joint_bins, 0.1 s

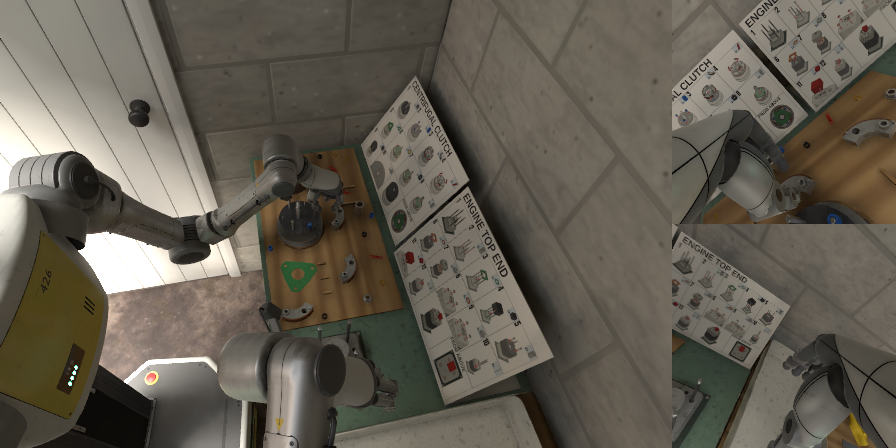R joints 78 53 -54 118 -119 96 -105, 554 -97 344, 0 0 -100, 100 0 0, 104, tips 9 -10 133, 25 112 135, 7 113 135, -11 113 131. L joints 13 16 15 119 14 -98 -1, 553 429 131, -1 5 -100, -100 -5 1, 11, tips 15 -32 134, 16 -71 135, 7 -47 77, -11 -44 69. Torso joints 767. Base. Camera 511 -262 1041, 6 57 -82, 100 -7 2

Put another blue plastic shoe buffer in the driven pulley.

128 128 128 128 128 128 128 255 128 128 128 128 128 128 128 128 128 128 128 128 136 125 126 109 106 136 146 28 128 128 128 128 128 128 128 128 128 128 128 129 128 128 128 128
